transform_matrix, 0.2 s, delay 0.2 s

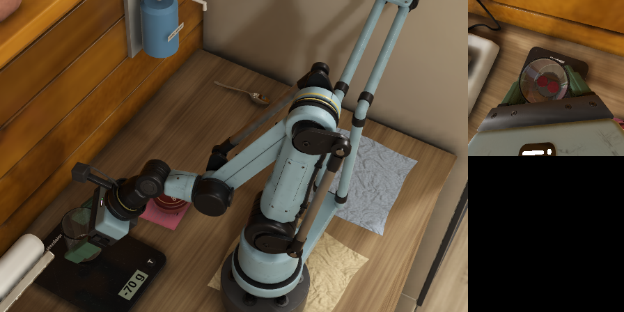R 312 120 83, 56 32 -76, 50 -87 0, 72. Camera -280 694 1206, 30 -59 -75, -87 -50 4
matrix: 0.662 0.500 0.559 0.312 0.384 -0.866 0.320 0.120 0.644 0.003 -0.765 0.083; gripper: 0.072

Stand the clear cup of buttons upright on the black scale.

matrix: 0.664 0.505 0.552 0.312 0.388 -0.863 0.324 0.123 0.640 -0.001 -0.769 0.064; gripper: 0.062
